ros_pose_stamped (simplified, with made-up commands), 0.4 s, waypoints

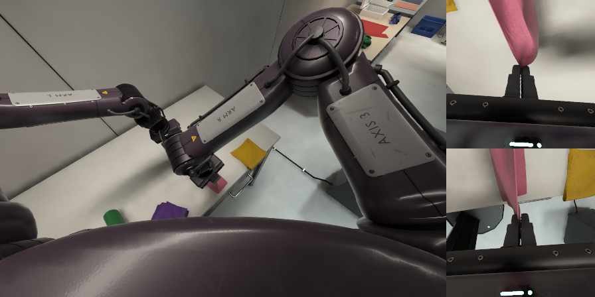R 348 36 1072, 18 -19 -97, 69 -67 26, 2. L 517 208 1072, 19 -18 -96, -34 91 -24, 2. Base. Head 0 58. Camera 126 3 1641, 53 0 -85, 0 -100 0
right_pose: {position: {x: 0.3480, y: 0.0361, z: 1.0721}, orientation: {x: 0.913, y: 0.386, z: 0.047, w: 0.122}}
right_gripper: {position: 0.0020}
left_pose: {position: {x: 0.5168, y: 0.2080, z: 1.0720}, orientation: {x: -0.181, y: 0.975, z: -0.108, w: 0.078}}
left_gripper: {position: 0.0021}
base: {forward: 0.0000, left: 0.0000, turn_left: 0.000}
head: {pan: 0.000, tilt: 1.013}

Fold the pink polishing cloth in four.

right_pose: {position: {x: 0.3260, y: 0.0571, z: 1.0406}, orientation: {x: 0.918, y: 0.388, z: 0.030, w: 0.073}}
right_gripper: {position: 0.0021}
left_pose: {position: {x: 0.4947, y: 0.2296, z: 1.0409}, orientation: {x: -0.181, y: 0.980, z: -0.064, w: 0.046}}
left_gripper: {position: 0.0033}
base: {forward: -0.0003, left: -0.0002, turn_left: 0.000}
head: {pan: 0.000, tilt: 0.997}
